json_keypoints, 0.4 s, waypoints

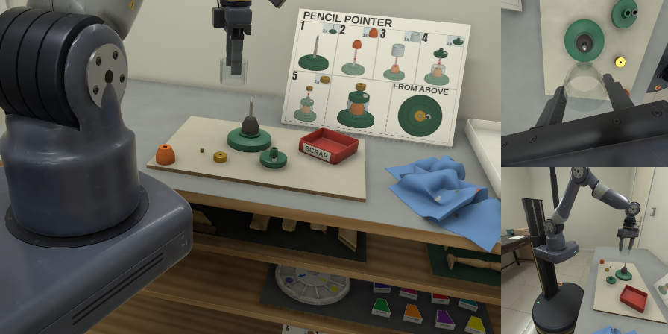R 554 130 187, 0 0 -100, -70 -71 1, 56. Base. Camera -215 -417 451, 74 47 -47, 56 -83 5
{"arm": {"points": [554.3, 131.1, 307.3, 580.6, 157.6, 187.0, 527.0, 103.4, 187.5]}, "base": [0.0, 0.0, 0.000]}

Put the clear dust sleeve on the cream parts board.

{"arm": {"points": [524.5, 183.9, 286.5, 548.8, 208.9, 166.3, 498.6, 158.1, 166.8]}, "base": [0.1, 0.0, 0.000]}
